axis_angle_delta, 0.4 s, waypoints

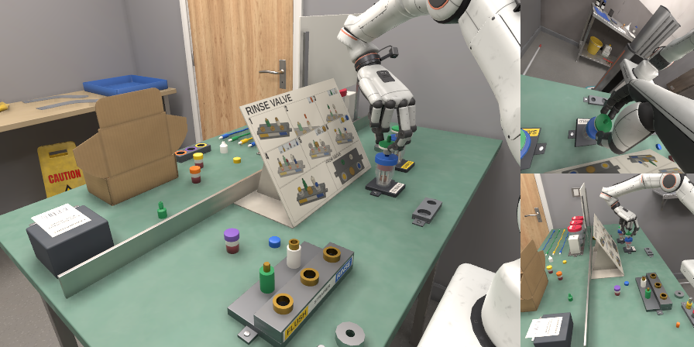R 439 -407 139, -1 -2 -100, -89 46 0, 40, tips 21 35 176, 34 96 178, 9 95 177, -14 61 79, -31 60 72. Base. Camera 129 447 452, 60 -68 -42, -76 -65 -3

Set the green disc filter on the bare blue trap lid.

position: 0.0 0.0 -0.9; gripper: 2.4; thumb: 0.2 2.6 -0.6; index: -0.2 -1.5 -0.3; middle: -0.1 -1.1 -0.3; ring: -0.1 0.0 0.0; little: 0.1 -0.1 0.0
base: 0.0 0.0 0.0
